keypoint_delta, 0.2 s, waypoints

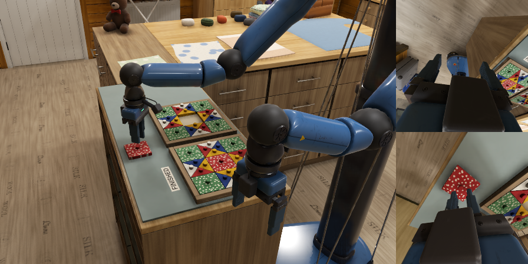R -191 663 1004, 1 100 0, 33 0 95, 23. L 132 559 555, 0 100 0, -62 0 79, 94. Base. Camera 1610, 1 54 84, 100 -2 0

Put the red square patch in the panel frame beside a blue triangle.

R497500499499499498499499498 L501499501 B500499500
